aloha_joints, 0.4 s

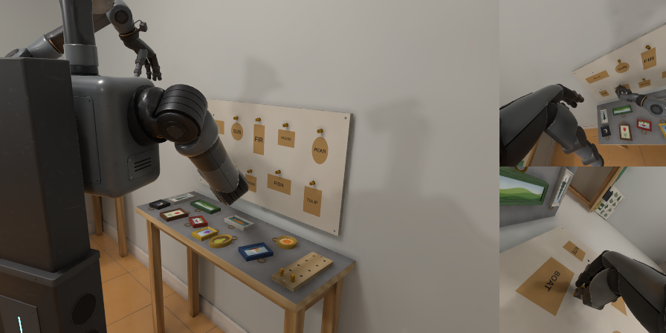R joints 38 14 -40 54 -92 -19 41, 769 -15 231, 94 -33 -2, 33 94 0, 0, tips 16 40 122, 24 57 126, 6 56 125, -14 43 56. L joints 85 77 -39 103 -96 99 -136, 503 168 585, 0 0 -100, -100 0 0, 96, tips 17 13 122, 29 -106 123, 6 -107 125, -18 -107 121. Torso joints 688. Base. Camera -538 -596 596, 91 32 -26, 34 -94 2
[1.491, 1.343, -0.677, 1.798, -1.670, 1.720, -2.365, 1.00, 0.017, 0.013, 0.122, 0.029, -0.106, 0.123, 0.006, -0.107, 0.125, -0.018, -0.107, 0.121, 0.665, 0.237, -0.706, 0.947, -1.614, -0.323, 0.712, 0.00, 0.016, 0.040, 0.122, 0.024, 0.057, 0.126, 0.006, 0.056, 0.125, -0.014, 0.043, 0.056, 0.688, 0.000, 0.000, 0.000]

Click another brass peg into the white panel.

[1.490, 1.341, -0.678, 1.795, -1.671, 1.720, -2.367, 1.00, 0.017, 0.013, 0.122, 0.029, -0.106, 0.123, 0.006, -0.107, 0.125, -0.018, -0.107, 0.121, 0.685, 0.244, -0.714, 0.923, -1.625, -0.321, 0.747, 0.00, 0.022, 0.074, 0.104, 0.022, 0.034, 0.114, 0.006, 0.038, 0.114, -0.014, 0.043, 0.056, 0.688, 0.000, 0.000, 0.001]
